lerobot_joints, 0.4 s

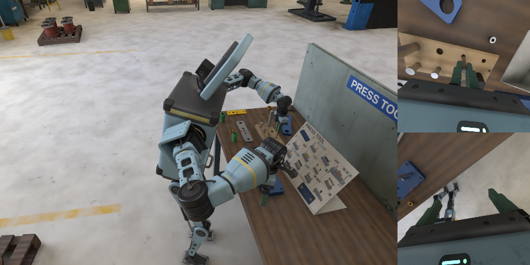R joints 131 73 -101 121 108 -101 50, 345 -350 317, 0 1 -100, 0 -100 -1, 110. L joints 94 64 -98 97 85 -77 55, 451 401 92, 0 0 -100, 38 -93 0, 11. Torso joints 505. Base. Camera 250 -1042 1087, -18 78 -60, 97 23 0
{"right_j1.pos": 131.4, "right_j2.pos": 72.6, "right_j3.pos": -100.8, "right_j4.pos": 121.4, "right_j5.pos": 107.6, "right_j6.pos": -100.7, "right_j7.pos": 49.7, "right_grip.pos": 100, "left_j1.pos": 93.8, "left_j2.pos": 64.4, "left_j3.pos": -97.5, "left_j4.pos": 96.7, "left_j5.pos": 85.4, "left_j6.pos": -76.6, "left_j7.pos": 55.1, "left_grip.pos": 10, "t1.pos": 505.0, "forward.pos": 0.0, "left.pos": 0.0, "turn_left.pos": 0.0}

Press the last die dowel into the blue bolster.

{"right_j1.pos": 131.1, "right_j2.pos": 72.5, "right_j3.pos": -101.0, "right_j4.pos": 121.3, "right_j5.pos": 107.4, "right_j6.pos": -100.5, "right_j7.pos": 49.6, "right_grip.pos": 100, "left_j1.pos": 99.6, "left_j2.pos": 62.2, "left_j3.pos": -96.2, "left_j4.pos": 106.3, "left_j5.pos": 87.8, "left_j6.pos": -83.4, "left_j7.pos": 66.3, "left_grip.pos": 0, "t1.pos": 505.9, "forward.pos": -0.2, "left.pos": 0.0, "turn_left.pos": 0.0}
